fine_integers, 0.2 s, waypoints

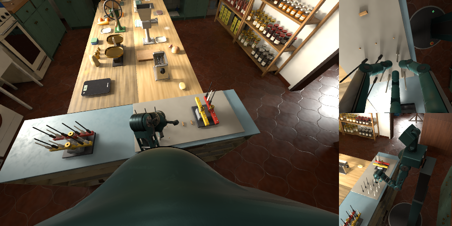R 386 23 144, 5 -2 -100, -75 66 -5, 19, tips 0 -18 152, 15 9 152, -16 9 152. Base. Camera 98 -7 774, 53 -5 -85, -10 -100 0
38570,2278,14383,-12738,28284,-616,1919,0,-1773,15210,1537,887,15235,-1576,910,15229,0,0,0

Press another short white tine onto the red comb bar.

38419,2418,10874,-12641,28739,19,1882,0,-1720,15236,1566,857,15231,-1542,886,15256,-8,0,6
